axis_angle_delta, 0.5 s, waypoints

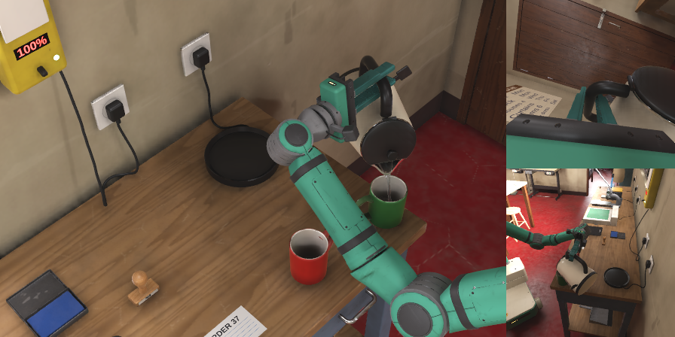R 594 359 306, 68 -73 0, -12 -11 -99, 23. Camera -554 564 1303, 67 5 -74, 2 -100 -4

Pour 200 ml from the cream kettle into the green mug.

position: -0.6 -0.2 0.7; rotation: 0.18 -0.97 -0.15 2.7; gripper: 0.1
